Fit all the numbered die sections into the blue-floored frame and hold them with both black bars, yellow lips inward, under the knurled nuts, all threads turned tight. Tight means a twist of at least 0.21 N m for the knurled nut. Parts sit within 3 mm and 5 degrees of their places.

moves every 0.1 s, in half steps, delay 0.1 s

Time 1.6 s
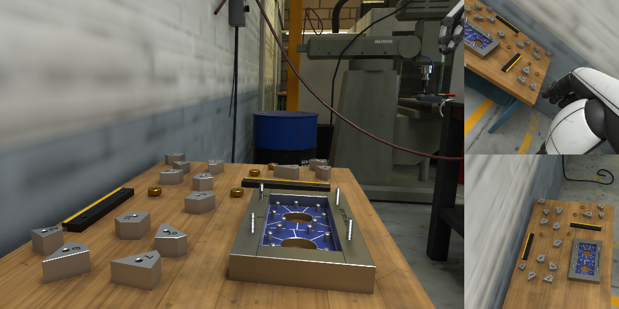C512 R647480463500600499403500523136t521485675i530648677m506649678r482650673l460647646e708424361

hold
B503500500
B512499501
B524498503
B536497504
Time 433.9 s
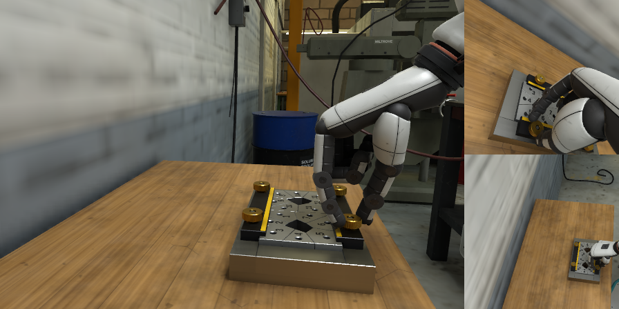C512 R538543360498600501410498543000t507551677i537581678m510563598r486559589l470558580e656434390

Rt514509497i493492496
Rt515509497i493492496
Rt515511497i492491496
Rt515513496i493489496
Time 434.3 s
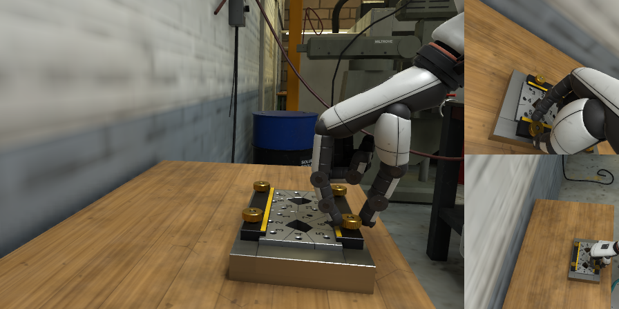C512 R538543360498600501410498543007t513546677i531586678m510563598r486559589l470558580e656434390

Ri494488496
R500500500t509515495
Rt503500499i498501500
Rt501497500i499504500
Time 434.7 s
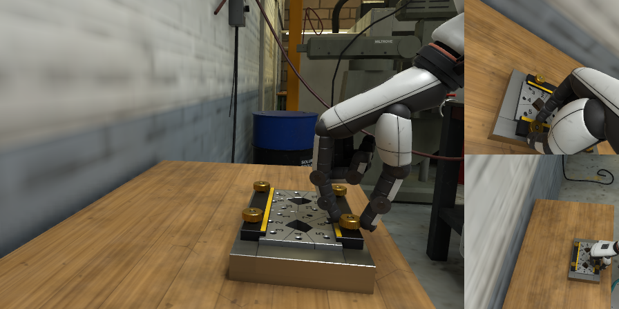C512 R538543360498600501410498543009t524545677i522587678m510563598r486559589l470558580e656434390

Rt500497500i500504500
Rt494499500i506503500
Rt486503500i513499500
Rt482507500i517494500
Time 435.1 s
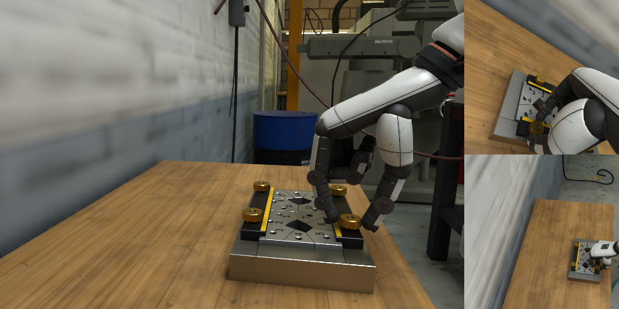C512 R538543360498600501410498543014t520542677i525591678m510563598r486559589l470558580e656434390

Rt487509500i513491500
Rt496510499i505491499
Rt505512499i497489498
Rt509513498i493488496
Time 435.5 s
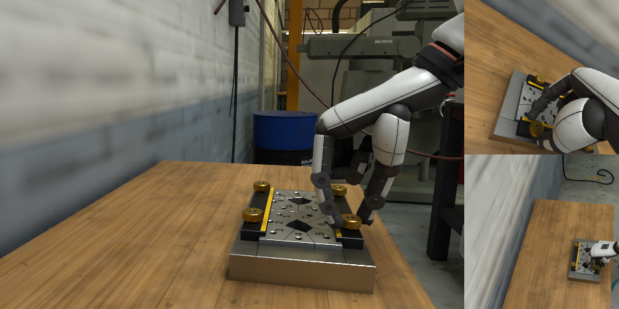C512 R538543360498600501410498543000t505551677i540581678m510563598r486559589l470558580e656434390

Rt511509499i494492498
Rt511508499
Rt512508498i495493497
Rt513508497i494493496
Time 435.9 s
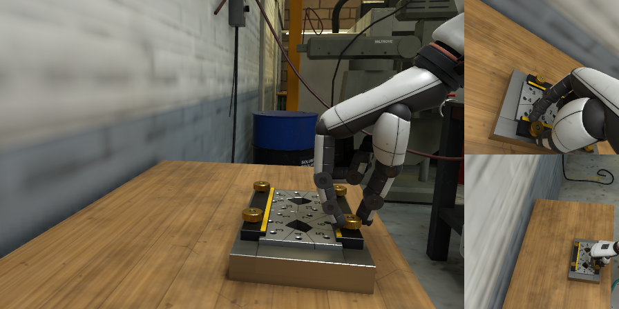C512 R538543360498600501410498543000t507551677i537581678m510563598r486559589l470558580e656434390

Rt514509497i493493496
Rt515510497i493492496
Rt516511497i493491496
Rt516512497i493490497
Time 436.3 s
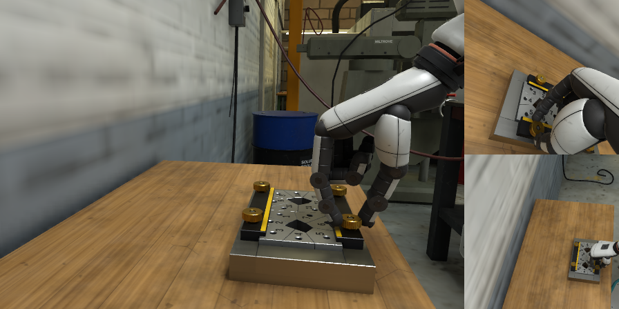C512 R537543360498600501410498543005t511548676i530585678m510563598r486559589l470558580e656434390

Rt516513497
Rt512512497i498489497
Rt511506498i499495498
Rt511498500i498503500
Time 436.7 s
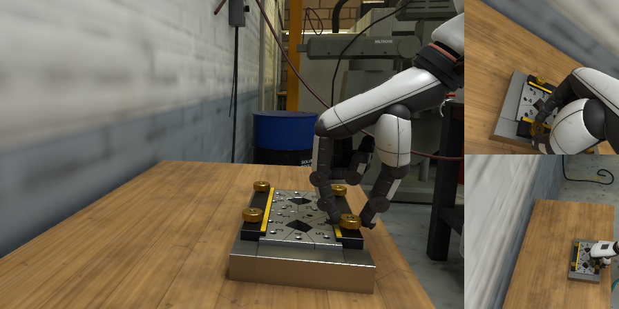C512 R537543360498600501410498542008t514546677i523587678m510563598r486559589l470558580e656434390

Rt510496500i498505500
hold
Ri501502500
Rt499500500
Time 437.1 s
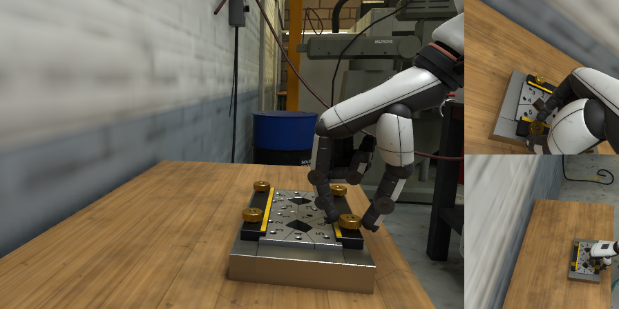C512 R538543360498600501410498543014t524542677i521591678m510563598r486559589l470558580e656434390

hold
Rt499500500i499500500m500500501r500500501l500500501
Rt499500500m499499505r500498504l500499502
Rt498500500m499498506r500498505
Rt499502500i500496500m499499506l501498503
Rt499505500i500493500m500500503
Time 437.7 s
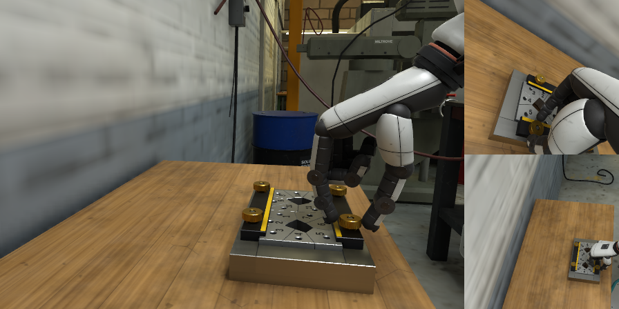C512 R538543360498600501410498543014t522542677i522592679m509561604r486557593l469557582e656434390

Rt500505500
Rt500504499i501495498
Rt501514496i502485495m500500497r500500497l500501498
Rt502524492i504476491m500499495r500500496l501500496
Rt502527491i504473490m500499495r500500496l501501496
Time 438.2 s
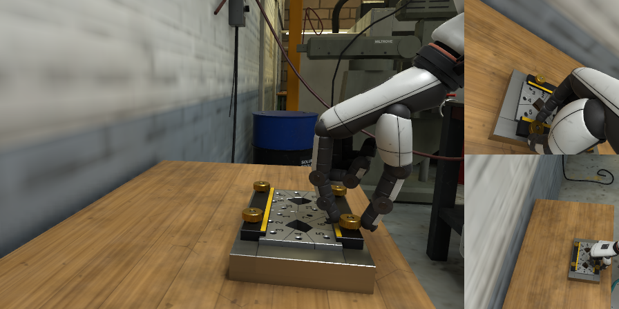C512 R538543360498600501410498543010t522544677i522588678m509562604r486557592l470556583e656434390

R500498500500510500500t502528491i505472490m500500495r500500496l501501496
R500498500500522500500t502527491m500500495r500500496l501501497
R500498500500526500500m500500496r500500496l500501497
R501498502500526500500m500500496r499501496l500501497
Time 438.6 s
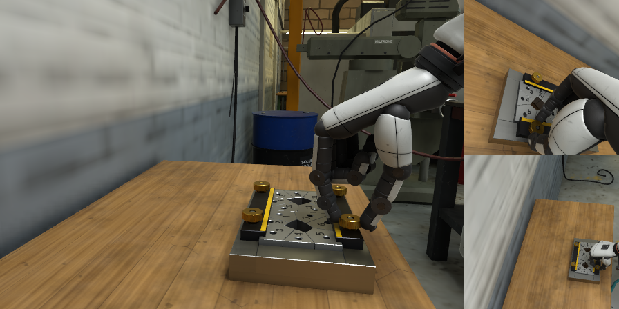C512 R538543360498600501414498551008t521545677i522587678m509562598r486557588l470557578e654434389

R501498502500526500500t504527491m500500496r499501496l500501497
R501498502500528500500
R501498502500524500500t506528490m500500496r500501496l500501497
R501498502500522500500
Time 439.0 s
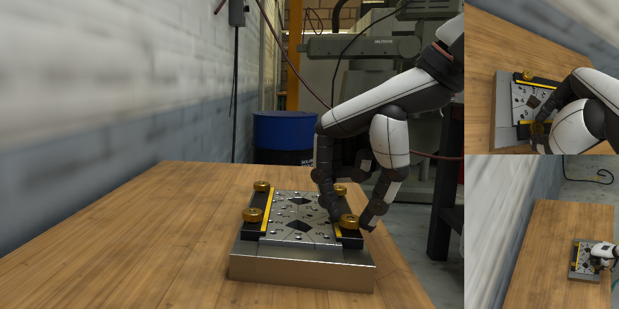C512 R537543360498600501428497569008t518545676i523586678m509561593r486558583l470558575e648433387

R501498502499520498500t508528491m500501497r500502498
R501498502499520498500
R501498502500520500500t510527491i503475491m500502498r499502499
R502498501502520499500t512528491r499502499
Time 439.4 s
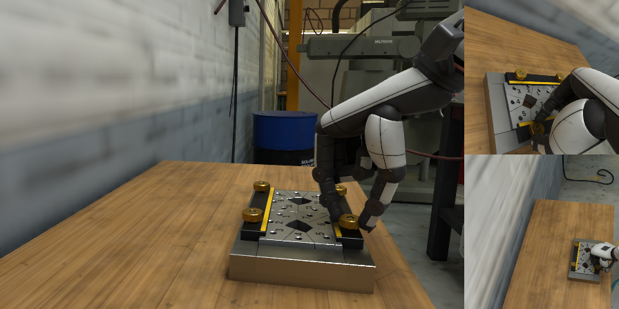C512 R537543360498600502439498579007t516545676i523585678m509563590r486559580l469559573e643432384

R502498501501522498500
R501498502499522498500
R500498500500516500500
R502498499500510500500t514528491i503476491
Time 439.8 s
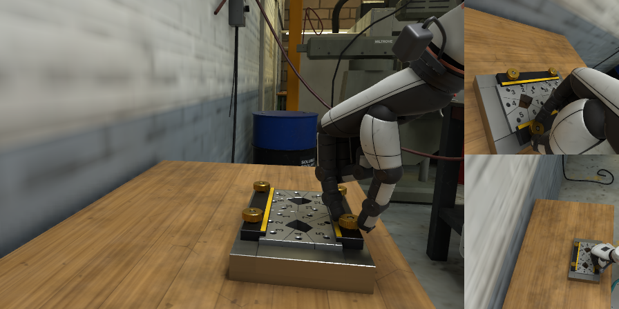C512 R537543360499600502452497588008t515545676i523585678m509564589r485561580l469559572e638432381

R502498501499508498500
R502498501499508498500t516528491
R502498501500508500500
R502498501500510500500
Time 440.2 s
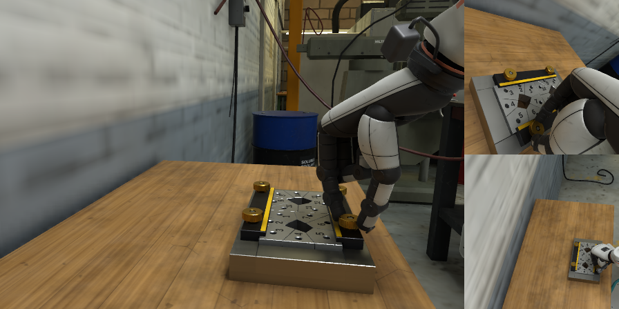C512 R537543360499600503456497590008t515546676i523585678m509564589r485561580l469559572e636432380

R501498502500498500500t517528491i503476491
hold
hold
hold
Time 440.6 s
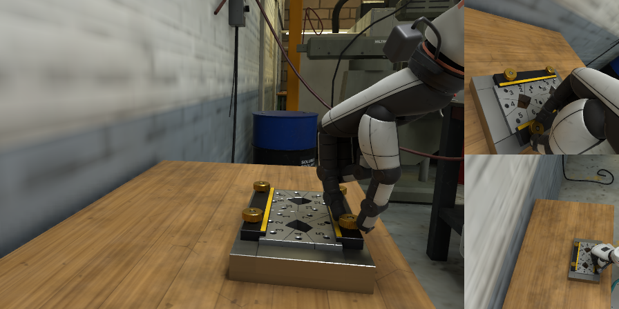C512 R537543360499600503455497589008t517545676i522585678m510564589r485561580l469559572e637432380

Rt517528490i504477491
Rt512520494i502484494
Rt503506499i500495499
R500496500t499499500i499500500
Rt500499500i500501500
R502494501t501498500i500501500
R503486503t501498500i500502500
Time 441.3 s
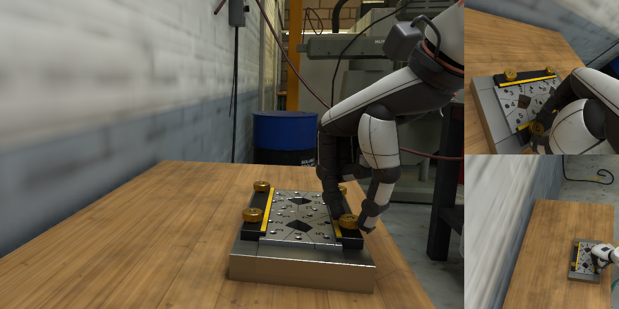C512 R537543360499600503455497589011t516543676i522588678m510564589r485561580l469559572e636432380

R503472510500502500500t501494500i499506500m500500503r500499502l500499502
R505454528500504500500t502490500i499512500m500499507
R509440549500508500500t503486500i499515500m500496508r500497508l501497507
R513428577500512500500t503487500i500514500m499499509r500498506l501498505
